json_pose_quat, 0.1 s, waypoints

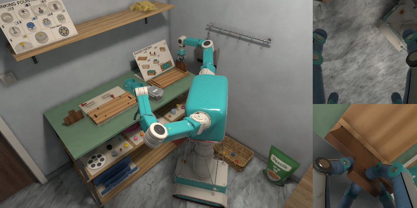R 332 -732 140, 4 -3 -100, 82 -57 5, 43, tips 0 -29 122, 10 0 116, 0 28 123, -9 0 115. L 366 267 251, 0 0 -100, 0 -100 0, 126, tips 0 73 123, 73 0 123, 0 -73 123, -73 0 123. Base. Camera -28 1147 1167, 26 -73 -64, -96 -28 -7
{"right": {"position": [0.332, -0.732, 0.140], "rotation": [0.020, 0.885, 0.465, 0.011], "gripper": 0.043, "thumb": [0.000, -0.029, 0.122], "index": [0.010, 0.000, 0.116], "middle": [0.000, 0.028, 0.123], "ring": [-0.009, 0.000, 0.115]}, "left": {"position": [0.366, 0.267, 0.251], "rotation": [0.000, -1.000, 0.000, 0.000], "gripper": 0.126, "thumb": [0.000, 0.073, 0.123], "index": [0.073, 0.000, 0.123], "middle": [0.000, -0.073, 0.123], "ring": [-0.073, 0.000, 0.123]}, "base": [0.000, 0.000, 0.000]}

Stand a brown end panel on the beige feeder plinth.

{"right": {"position": [0.330, -0.731, 0.139], "rotation": [0.016, 0.885, 0.465, 0.008], "gripper": 0.029, "thumb": [0.000, 0.000, 0.107], "index": [-0.006, -0.004, 0.105], "middle": [-0.001, -0.009, 0.100], "ring": [0.007, -0.004, 0.103]}}
